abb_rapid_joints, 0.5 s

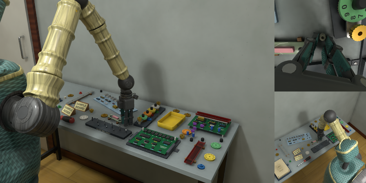R joints 142 -9 -13 123 38 -25 -7, 611 -276 23, 1 0 -100, -54 -84 -1, 20. Torso joints 544. Base. Camera -483 -908 715, 82 43 -38, 46 -89 0
MoveAbsJ [142.0,-8.9,-12.8,123.0,37.6,-25.0,-7.0], vmax, fine, tool0;
g_MoveTo 19.8;
Set_torso [544.3];
Set_base [0.0,0.0,0.0];

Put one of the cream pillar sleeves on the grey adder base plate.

MoveAbsJ [141.9,-9.4,-13.0,122.8,37.5,-25.4,-6.7], vmax, fine, tool0;
g_MoveTo 7.8;
Set_base [0.2,0.0,0.0];
